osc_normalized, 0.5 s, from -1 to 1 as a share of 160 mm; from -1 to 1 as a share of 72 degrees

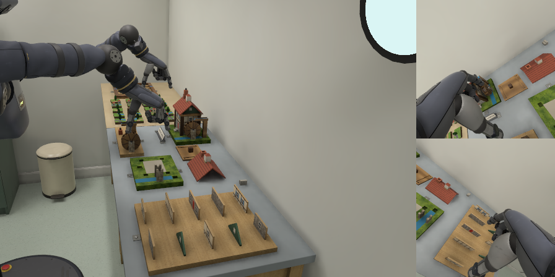R 492 -362 1145, 0 0 -100, 100 0 0, 68, tips 15 -10 124, 15 102 125, 6 44 75, -10 40 68, -21 39 60. L 607 66 1155, 0 0 -100, -100 0 0, 68, tips 15 10 124, 16 -102 124, 6 -44 74, -10 -40 66, -21 -39 60. Base. Camera 325 -1249 1499, 34 86 -39, 94 -34 6

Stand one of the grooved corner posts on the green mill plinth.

[0.001, -0.001, 0.015, 0.000, 0.000, 0.000, 0.36, 0.001, 0.131, 0.002, 0.002, -0.125, 0.003, 0.000, 0.000, 0.000, 0.000, 0.000, 0.000, 0.000, 0.000, 0.000, 0.001, 0.000, 0.015, 0.000, 0.000, 0.000, 0.35, 0.001, -0.124, 0.003, 0.000, 0.135, 0.003, 0.000, 0.000, 0.000, 0.000, 0.000, 0.000, 0.000, 0.000, 0.000, 0.000, 0.000, 0.000]
